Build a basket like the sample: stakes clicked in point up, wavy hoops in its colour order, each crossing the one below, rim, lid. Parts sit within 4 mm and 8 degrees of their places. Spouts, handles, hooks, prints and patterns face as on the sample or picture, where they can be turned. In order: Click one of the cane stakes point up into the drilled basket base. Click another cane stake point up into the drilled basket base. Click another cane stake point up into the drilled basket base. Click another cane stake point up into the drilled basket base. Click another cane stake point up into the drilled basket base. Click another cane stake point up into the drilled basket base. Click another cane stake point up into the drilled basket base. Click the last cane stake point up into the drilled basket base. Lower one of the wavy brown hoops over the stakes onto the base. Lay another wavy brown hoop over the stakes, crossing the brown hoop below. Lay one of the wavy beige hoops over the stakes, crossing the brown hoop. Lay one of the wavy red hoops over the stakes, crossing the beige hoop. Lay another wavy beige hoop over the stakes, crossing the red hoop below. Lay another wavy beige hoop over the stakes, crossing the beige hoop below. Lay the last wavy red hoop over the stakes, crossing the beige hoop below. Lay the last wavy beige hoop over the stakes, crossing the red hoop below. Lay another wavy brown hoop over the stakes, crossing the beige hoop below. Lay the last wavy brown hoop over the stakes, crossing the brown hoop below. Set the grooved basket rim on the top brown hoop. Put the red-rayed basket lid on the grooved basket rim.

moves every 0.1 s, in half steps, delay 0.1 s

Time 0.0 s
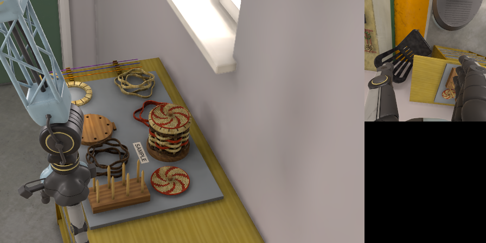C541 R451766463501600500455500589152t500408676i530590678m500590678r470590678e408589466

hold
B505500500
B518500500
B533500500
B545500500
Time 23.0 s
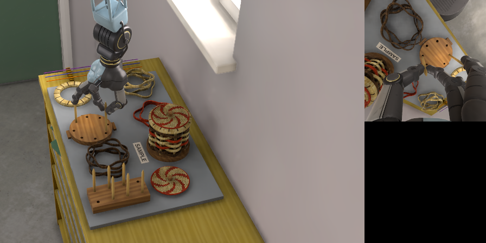C541 R458795602492600504412491546001t500487675i530594676m500511677r470594676e447617567

R500508500
R499512498
R499512498
R500510500
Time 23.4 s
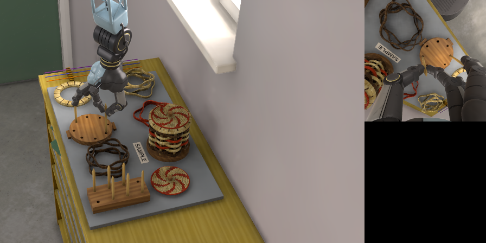C541 R458798602492600504412491546001t500487675i530594676m500511677r470594676e448619568

R500510500
R499510498
R499510498503500501500
R499510498
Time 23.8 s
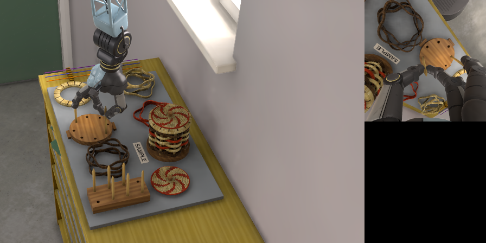C541 R457800602491600505412490546001t500487675i530594676m500511677r470594676e449621568

R501512497
R500512500502500499500
R498512501
R498516496
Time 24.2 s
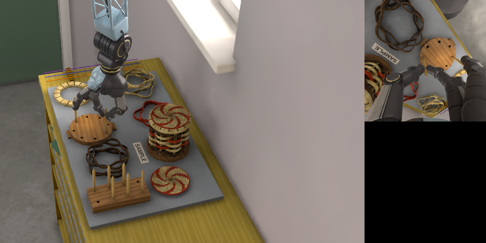C541 R458801602492599506412490546001t500487674i530594676m500511677r470594676e450622567

R500498500
hold
R500500500
hold
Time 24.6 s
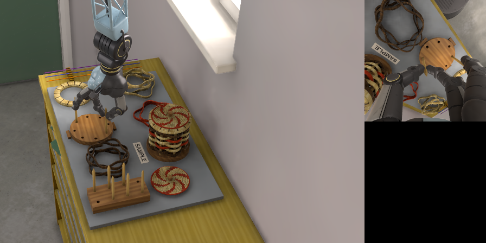C541 R458801602492599506412490546001t500487675i530594676m500511677r470594676e450622567

hold
hold
Rt500510496m500483493
R497498499t500499500m500499500
Rm500501500
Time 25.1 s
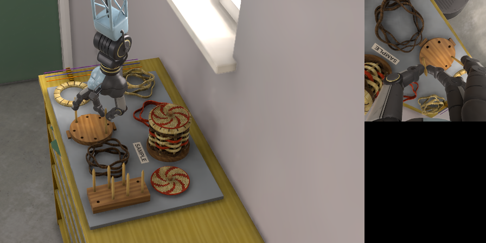C541 R458801602492599506412490546002t500486675i530594676m500512678r470594676e450622567

R500498500
Rt500500499m500500499
R500496500t500500499m500500499
R500478500t500495499i500502499m500505499r500502499
R501458497t500493500i500515492m500508500r500515492
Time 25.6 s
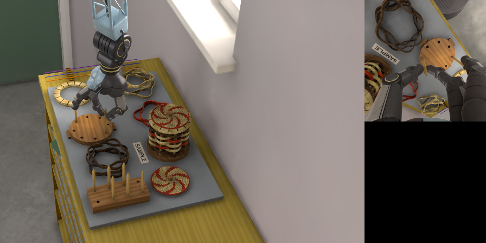C541 R457799602492599506412490546007t500483675i530594676m500514677r470594676e449620566

R502448490t500493501i500520489m500506501r500520489
R503450476498502501500t500497502i500517490r500517490
R510456450498504501500t500499501i500514490r500514490
R514464423i500511491r500511491
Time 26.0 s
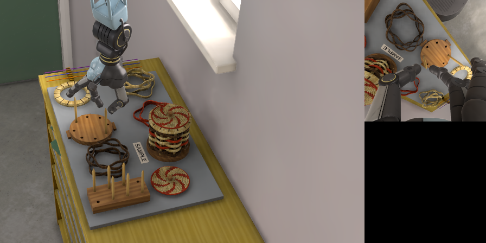C541 R459788594492600505413490548019t500478676i530617663m500520678r470617663e447610560

R515474404501504502500i500509493r500509493
R516482397501504502500
R517492394498504501500
R519496393498504501500
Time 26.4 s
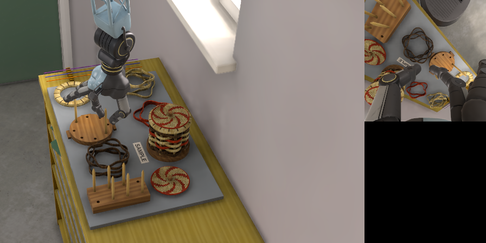C541 R462784572491599506414490550019t500478676i530624657m500520678r470624657e450605542

R517500394500504500500
R518502391500504500500
R516506392498504501500
R518510396498504501500
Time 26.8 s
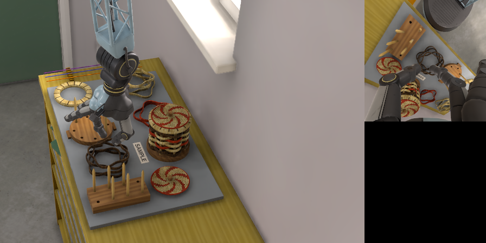C541 R465785551491599506415490552019t500478676i530624657m500520678r470624657e453604524

R517516399498504501500
R515522404498504501500e509516439
R511524426499504498500e508520460
R506524456e509520475
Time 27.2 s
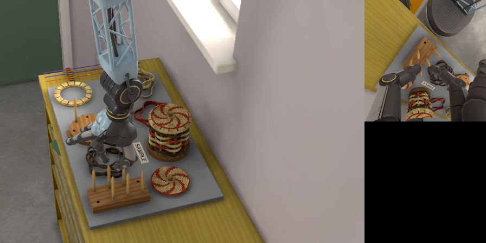C541 R469789531491599506417490555019t500478676i530624657m500520678r470624657e455608509

R501516481e507514492
Re502504504
hold
hold
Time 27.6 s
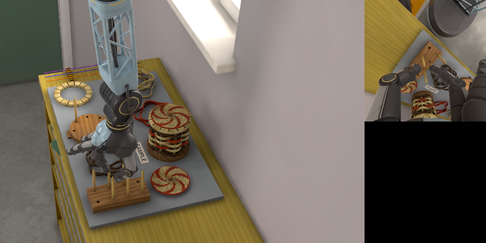C541 R469791529492600506417490555019t500478676i530624657m500520678r470624657e455610508

hold
hold
R503516501
R503534501498502501500
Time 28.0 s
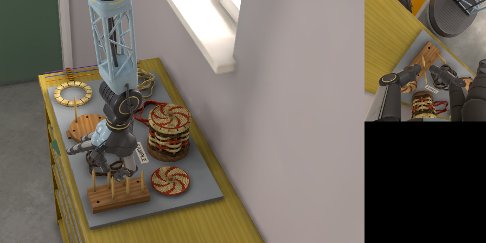C541 R469793529492600505417490555019t500478676i530624657m500520678r470624657e456611508

R501542502
R501536502500500500500
R498528501
R499518498
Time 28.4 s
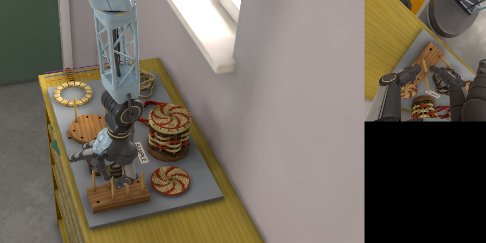C541 R469800529491600505417490556019t500478676i530624657m500520678r470624657e460618510

R500510500
hold
hold
hold
Rt500503500m500496500
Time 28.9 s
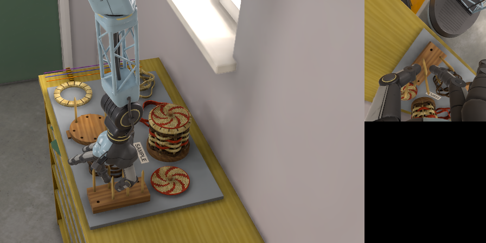C541 R469801529492600505417490556019t500478676i530624657m500520678r470624657e460619511

R500502500t500505500m500495500
Rm500494500
Rt500505500m500494500
Rt500505500m500494500
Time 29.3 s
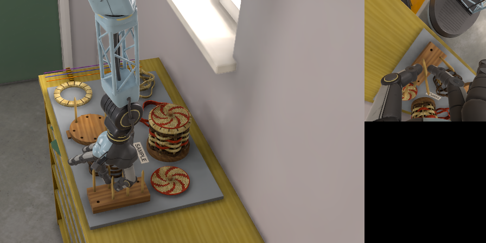C541 R469802529492600505417490556008t500482676i530624657m500514678r470624657e460619511

Rt500505500m500494500
Rt500501500m500498499
Rt500507497i500497502m500487494r500497502
Rt500515493i500493506m500475487r500493506
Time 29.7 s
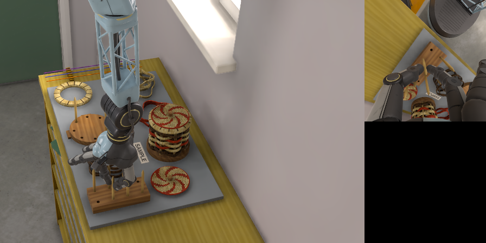C541 R469802529492600505417490556004t500485676i530623658m500511678r470623658e460619511

Rt500521489i500492506m500468481r500492506
R500496500i500492506m500469483r500492506
R500478500t500521490i500492506m500469482r500492506
R500452500i500492505r500492505
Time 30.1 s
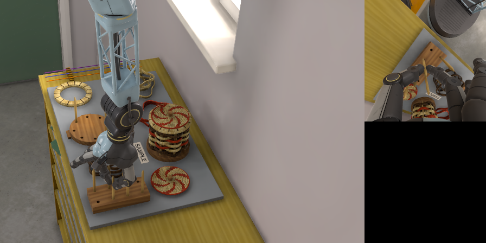C541 R469800529492600505417490556001t500486675i530614665m500510678r470614665e459618511

R498422501500502500500i500492505r500492505
R497402508500506500500i500492505r500492505
R491396518501508502500i500492505r500492505
R484398533501508502500i500492505r500492505
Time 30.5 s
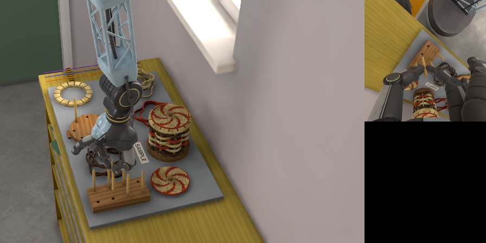C541 R468778532492600506420490559001t500486675i530603673m500510678r470603672e450601507

R474414554500508500500i500492504r500492504
R464434573500510500500e459440555
R455460591501510502500e471460574
R452484598499508503500i500498501r500498501e483480584
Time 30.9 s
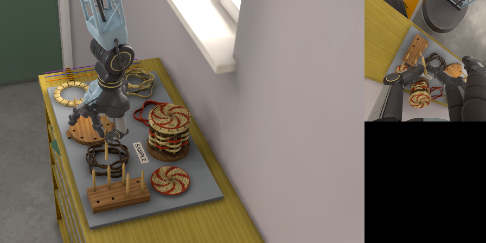C541 R460766548493600506424490565001t500486675i530596676m500510678r470596676e441587518

R449506597499508503500e492498592
R451518596500510500500e495510598
R451530596500510500500e498520603
R452538593500508500500
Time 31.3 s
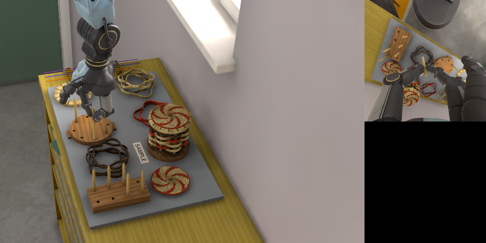C541 R451769566493600506429491569001t500486675i530595676m500510678r470595676e439588539

R453544590500508500500
R454548589500508500500
R455552587502508499500
R456556584502510499500
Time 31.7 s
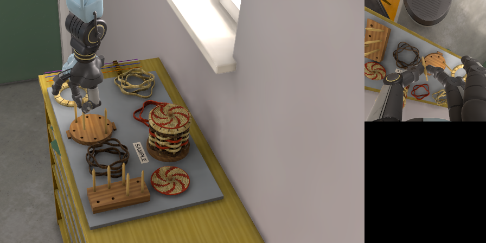C541 R441780586493600507433490574001t500486675i530595676m500510678r470595676e438597562

R459562578500510500500
R463564571500508500500
R472554553502506499500
R483540532502504499500
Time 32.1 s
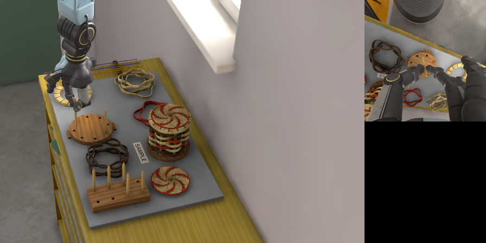C541 R433793601493600507438490578001t500486675i530595676m500510678r470595676e436609580

R493520513
R499506503
R500500500
hold
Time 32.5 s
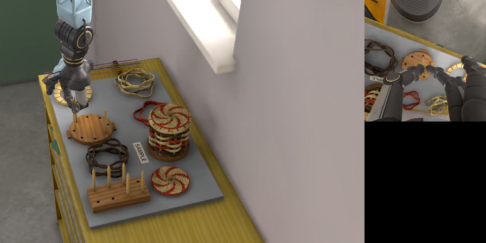C541 R432796603493600507438490578001t500486675i530595676m500510678r470595676e435612583

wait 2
R500502500
R497506499
R496508500
R497510499
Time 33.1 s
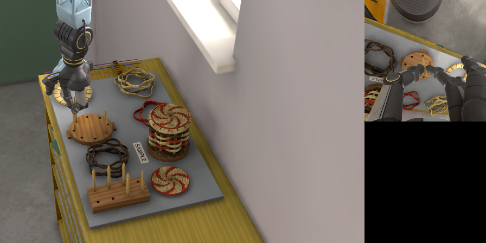C541 R432797603493600508438490578001t500486675i530595676m500510678r470595676e436613583

R500510500
R500510500
R499510498
R497512499
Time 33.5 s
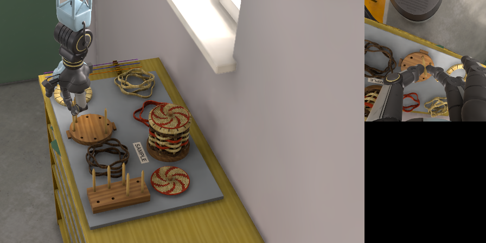C541 R432799603493600508438490578001t500486675i530595676m500510678r470595676e436615584

R497510499499500498500
R500510500
R500510500
R500510500
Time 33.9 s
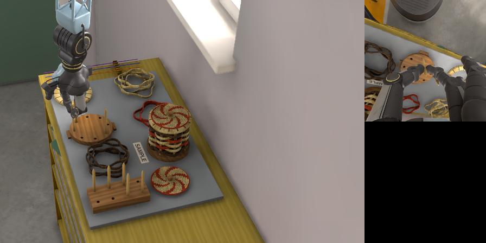C541 R431801603494600507438491578001t500486675i530595676m500510677r470595676e436617586

R499514498
R500500500
hold
hold
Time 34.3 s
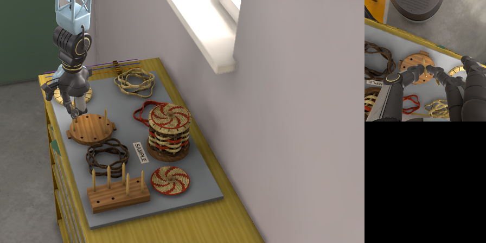C541 R431801603494600507438491578001t500486675i530595676m500510677r470595676e436617586

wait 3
R500498500t500515493m500476488
Rt500505498m500491497
Rt500499500m500499500
R499498498m500500499
Rm500500499
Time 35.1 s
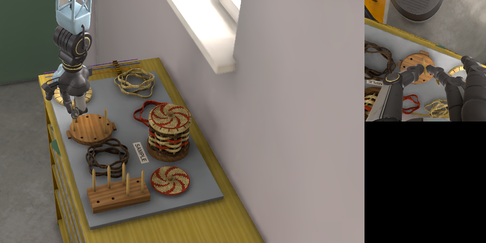C541 R431801603494600507438491578005t500484675i530595676m500512678r470595676e436617586

R500496500t500500499m500500499
R500478500t500498500m500502500
R499456498t500493500i500510495m500507500r500510495
R502438490t500492500i500517491m500508500r500517491
R507430478t500495500i500520488m500505500r500520488
